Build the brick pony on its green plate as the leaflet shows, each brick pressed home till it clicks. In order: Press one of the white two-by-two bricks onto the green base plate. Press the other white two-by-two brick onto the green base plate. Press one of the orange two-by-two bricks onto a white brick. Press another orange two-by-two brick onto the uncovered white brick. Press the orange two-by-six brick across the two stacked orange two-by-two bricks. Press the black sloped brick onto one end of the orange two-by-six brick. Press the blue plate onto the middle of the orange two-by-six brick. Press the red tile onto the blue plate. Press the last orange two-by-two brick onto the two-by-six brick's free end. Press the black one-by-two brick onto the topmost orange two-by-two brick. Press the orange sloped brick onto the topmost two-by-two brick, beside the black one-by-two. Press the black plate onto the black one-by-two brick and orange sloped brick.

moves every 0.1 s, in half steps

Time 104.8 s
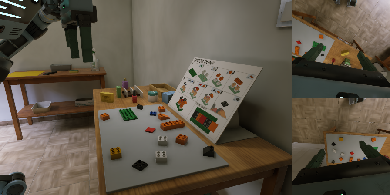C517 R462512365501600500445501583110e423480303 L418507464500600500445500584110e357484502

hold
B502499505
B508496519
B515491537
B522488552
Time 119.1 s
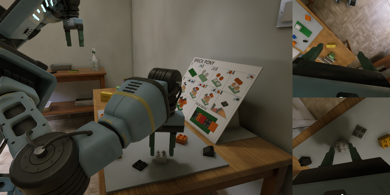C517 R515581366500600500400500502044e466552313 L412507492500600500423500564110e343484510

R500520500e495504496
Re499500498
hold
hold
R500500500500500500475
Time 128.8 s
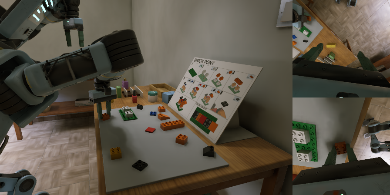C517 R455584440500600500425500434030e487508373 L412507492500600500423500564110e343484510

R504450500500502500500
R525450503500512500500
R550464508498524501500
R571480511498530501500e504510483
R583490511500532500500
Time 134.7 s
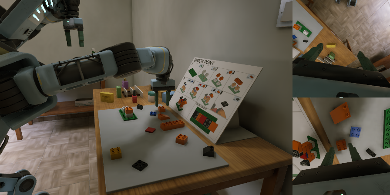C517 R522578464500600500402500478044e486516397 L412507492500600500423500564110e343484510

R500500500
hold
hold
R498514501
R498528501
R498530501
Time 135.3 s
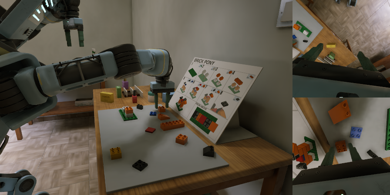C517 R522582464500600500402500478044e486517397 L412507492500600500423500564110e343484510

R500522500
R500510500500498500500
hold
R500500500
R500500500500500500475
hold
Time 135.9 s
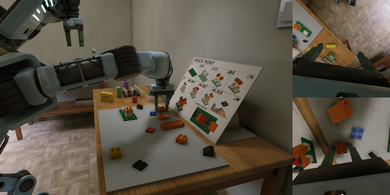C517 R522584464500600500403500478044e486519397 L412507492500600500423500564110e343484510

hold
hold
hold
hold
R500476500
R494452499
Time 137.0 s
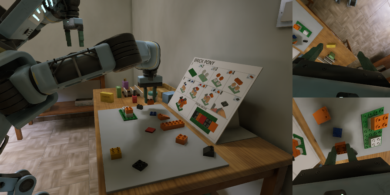C517 R504573462501600500404501473030e486509388 L412507492500600500423500564110e343484510

R396500491501494502500
R404502491500494500500
R416504492498494501500e498492494
R435506495499496503500e501500497
R453508497499496503500
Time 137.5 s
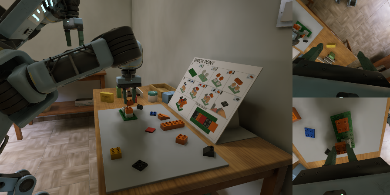C517 R482573460501600500405501468030e486506384 L412507492500600500423500564110e343484510

R475504497
R490500499
hold
hold
hold
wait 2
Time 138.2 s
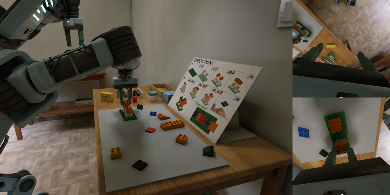C517 R477574459500600500406500467030e485505384 L412507492500600500423500564110e343484510

R501512502
R503520501
R502514496500502500500
R500502493
R498504497
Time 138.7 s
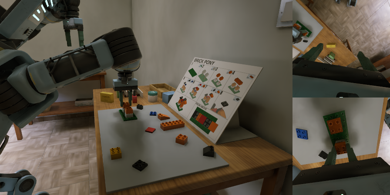C517 R478576459500600500405500468030e486506384 L412507492500600500423500564110e343484510

R499502506
R500502507
R503500505
R503500498
R502504492
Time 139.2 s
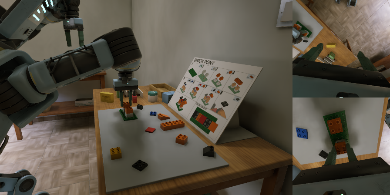C517 R478577460500600500405500468030e486506385 L412507492500600500423500564110e343484510

R501518494
R499530498
R498530501
R498524501
R499510498
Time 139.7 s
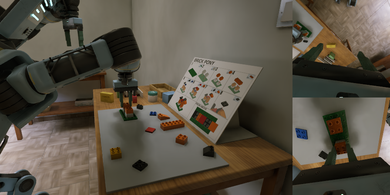C517 R478577459500600501405500468030e486507384 L412507492500600500423500564110e343484510

R499496498
hold
R498500501
R498504501
hold
hold
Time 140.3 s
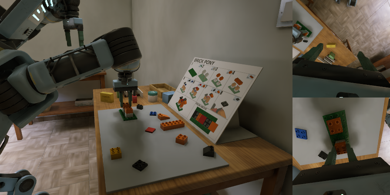C517 R478577459500600500405500468030e486506385 L412507492500600500423500564110e343484510

R500502500500500500514
hold
hold
hold
hold
hold
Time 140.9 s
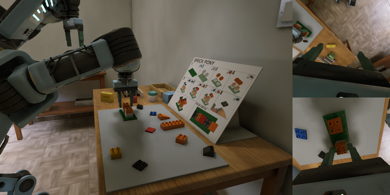C517 R478578459500600500405500468044e486506385 L412507492500600500423500564110e343484510

R500474500
R505450497500504500500
R529454479500524500500
R556476457500546500500
R573492443500558500500e510512441
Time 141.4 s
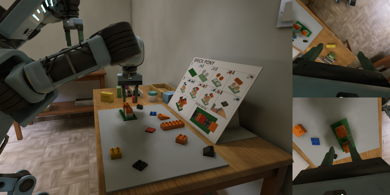C517 R486569453500600500400500491044e485503378 L412507492500600500423500564110e343484510

R577500438500564500500
R579508437500566500500
R580510439499566498500
R580512436497566499500
R580514436498566501500
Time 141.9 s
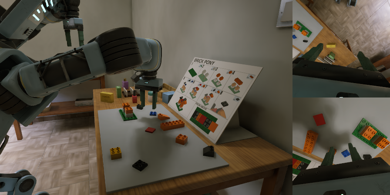C517 R505571438500600500411500545044e487508364 L412507492500600500423500564110e343484510

R579518437500566500500
R577520438499566498500
R571520444499560498500
R564518452499552498500
R549516461499542498500e502516489
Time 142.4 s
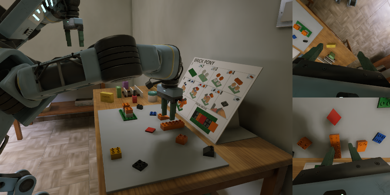C517 R527576422500600500454500589044e487512356 L412507492500600500423500564110e343484510

R535514473499532498500e502514492
R519508485500516500500
R507502496500504500500
R500500500
hold
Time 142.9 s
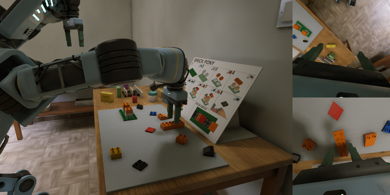C517 R530578419500600500464500593044e488514356 L412507492500600500423500564110e343484510

hold
hold
R498514501
R497528502
R497530502
R498520501
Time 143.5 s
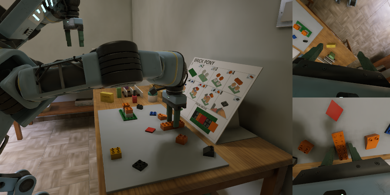C517 R530582419500600500464500593044e488515356 L412507492500600500423500564110e343484510

R500510500
hold
hold
R500500500500500500475
hold
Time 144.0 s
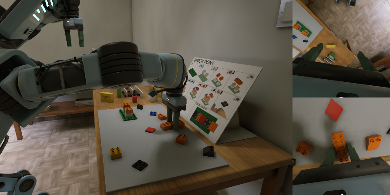C517 R530584419500600500464500593039e488515356 L412507492500600500423500564110e343484510

hold
hold
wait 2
R500474500
R495450503500496500500
R476448518500476500500
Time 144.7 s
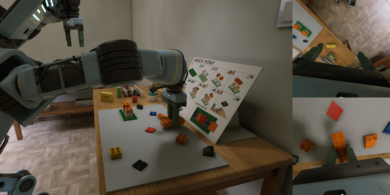C517 R529578420500600500463500593030e488514355 L412507492500600500423500564110e343484510

R452460533500454500500
R437470543500442500500
R429474548500436500500
R425480551501434502500
R424482552501434502500
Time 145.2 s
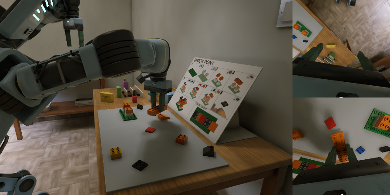C517 R513570431500600500421500561030e487509358 L412507492500600500423500564110e343484510

R425486551501434502500e501492528
R424490552500434500500
R424496552500434500500
R425498551501434502500
R431502547501440502500
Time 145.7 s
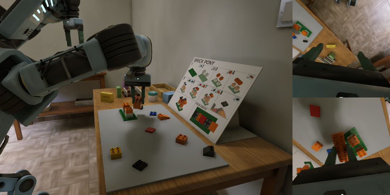C517 R492568444500600500400500502030e486505368 L412507492500600500423500564110e343484510

R439506542500448500500
R452510533500458500500
R465510523501468502500
R482506512501484502500
hold
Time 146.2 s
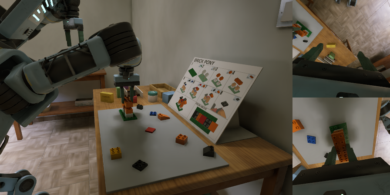C517 R480570452500600500405500468030e486504376 L412507492500600500423500564110e343484510

R500500500500500500500
R502500499
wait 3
R500510500
R501518497
R502514496
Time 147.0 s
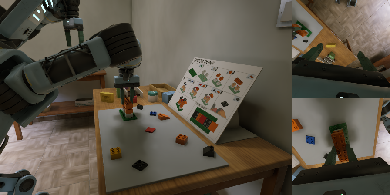C517 R480571452500600500405500468031e486504376 L412507492500600500423500564110e343484510

R506504494
R503504498
R499504506
R494504506
R494504502
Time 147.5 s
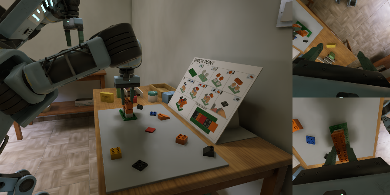C517 R481571452500600500405500468030e486504376 L412507492500600500423500564110e343484510

R498504497
R502506492
R503520493e506514494
R500532500e508522505
R501534502e505516508
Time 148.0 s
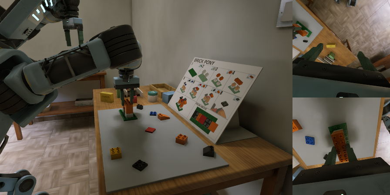C517 R480573452500600501405501468031e487506375 L411507492500600500423500564110e343484510

R501526502
R502510499
R502496499
R500498500
R500502500
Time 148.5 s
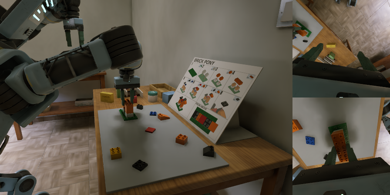C517 R480572452500600500405500468030e486506376 L412508493500600500423500564110e343484510

R500504500
hold
hold
R500502500498502501514
hold
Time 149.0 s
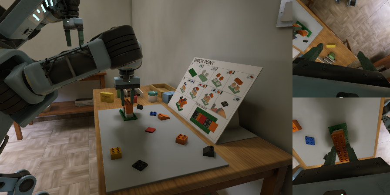C517 R480573452500600500405500469040e487506375 L412507492500600500423500564110e343484510

hold
hold
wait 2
R500474500
R505452497500502500500
R526458471500522500500
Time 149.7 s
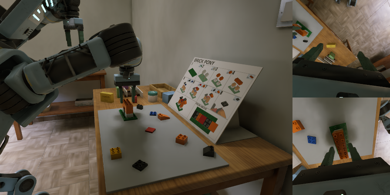C517 R481568451500600500405500469044e486504375 L412507492500600500423500564110e343484510

R551482443499546498500
R568500425500558500500
R573508422500562500500
R574510419499564498500e501532428
R572512420499564498500
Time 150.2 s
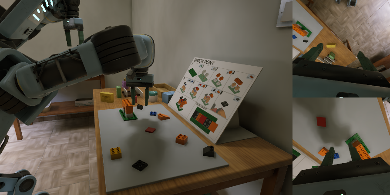C517 R498566433500600500402500520044e486508356 L412507492500600500423500564110e343484510

R574514419500562500500
R575516421498562501500
R573516422497562499500
R572516420499562498500
R572516420499562498500
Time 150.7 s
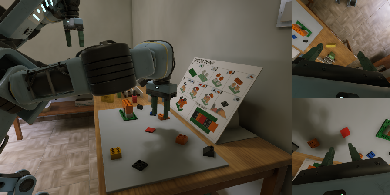C517 R518571411500600500430500572044e484516342 L412507492500600500423500564110e343484510

R572516420499564498500
R573516422500564500500
R573516422500562500500
R572516420497562499500e500518493
R571516421499562498500
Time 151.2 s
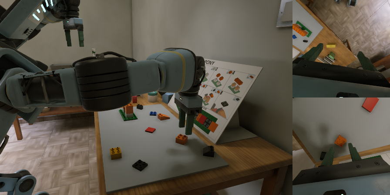C517 R539575390499600500483500599044e483521336 L412507492500600500423500564110e343484510

R568514428499558498500
R561510437499550498500
R548508450499540498500
R534504464499528498500
R519502481499514498500
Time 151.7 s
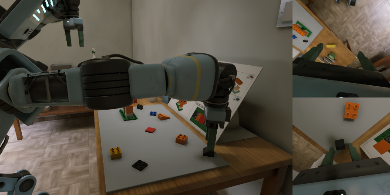C517 R553578374500600500526500597044e484522339 L412507492500600500423500564110e343484510

hold
R500500500500500500500
hold
hold
R498516501
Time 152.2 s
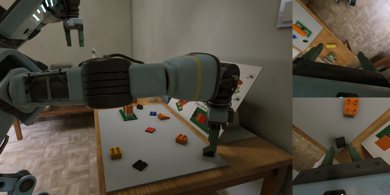C517 R554578373500600500528500596044e485521340 L412507492500600500423500564110e343484510

R498532501
R498532501
R499520503
R500510500
hold
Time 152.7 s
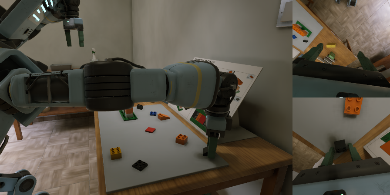C517 R554584374500600500528500596044e485523340 L412507492500600500423500564110e343484510

hold
R500500500500500500475
hold
hold
hold
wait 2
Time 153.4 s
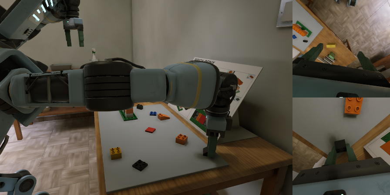C517 R554584374500600500528500596030e485523339 L412507492500600500423500564110e343484510

R500474500
R496450505500496500500
R477450524500478500500
R456464545500458500500
R441472560500444500500
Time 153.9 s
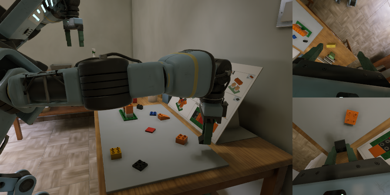C517 R549574379501600500512500599030e483521337 L412507492500600500423500564110e343484510

R432474568501438502500
R429478570499436503500
R429480570501436502500
R431482571501436502500
R431482571501438502500e504490514
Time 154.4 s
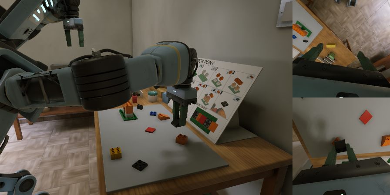C517 R530568397500600500454500589030e483519336 L412507492500600500423500564110e343484510

R430484572501438502500
R429488570501436502500
R430486572500436500500
R430488572500438500500
R430492572501438502500
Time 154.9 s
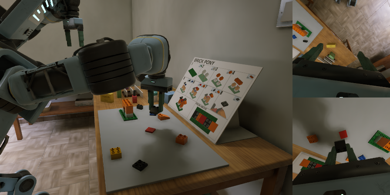C517 R510565416501600500412501547030e484513344 L412507492500600500423500564110e343484510

R429494570501438502500
R429496570501436502500e508480549
R429498570501438502500
R435502566501442502500
R443504559500448500500
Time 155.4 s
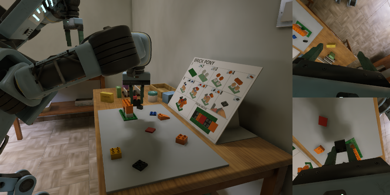C517 R493564433500600499400500496030e486506358 L412507492500600500423500564110e343484510

R456506545501460502500
R468508532503472501500
R483504518502486499500
R494502506500496500500
R500500500
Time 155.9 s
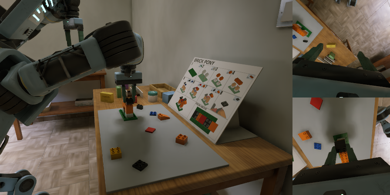C517 R483565442500600500405500468030e486504365 L412507492500600500423500564110e343484510

hold
hold
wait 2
R503510501500498500500
R503518501
R502514496
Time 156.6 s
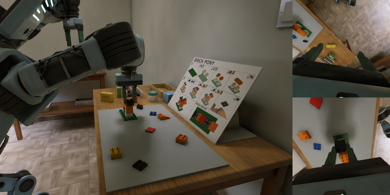C517 R484567442500600500405500467031e486505365 L412507492500600500423500564110e343484510

R500504493
R498504497
R498506504
R499506506
R502502503
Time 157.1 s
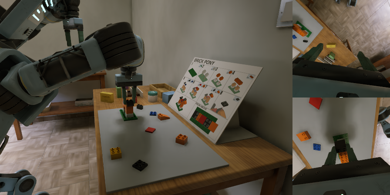C517 R484567442500600500405500468030e486505366 L412507492500600500423500564110e343484510

R503502498
R503504493
R501518494
R500532500
R500530500
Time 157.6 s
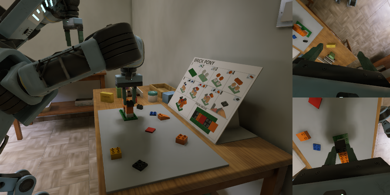C517 R484568442500600501405500467031e486505365 L411507492500600500423500564110e343484510

R500528500
R500516500
R499506498
R499502498
hold
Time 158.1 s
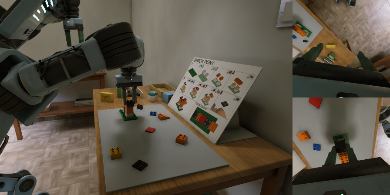C517 R484568442500600500405500467030e486505365 L412508492500600500423500564110e343484510

hold
R500502500498500501514
hold
R500502500500500500500
hold
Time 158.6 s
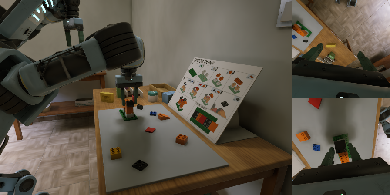C517 R484569442500600500405500467044e486505366 L412507492500600500423500564110e343484510

hold
hold
R500472500
R504448502500502500500e496490498
R524452511500510500500
R548476519500518500500
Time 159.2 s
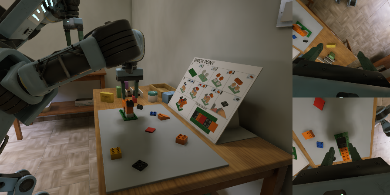C517 R486561443500600500404500471044e485503366 L412507492500600500423500564110e343484510

R566500529500524500500
R576520532500528500500
R574536530499528498500
R568548528499528498500
R556554524500528500500
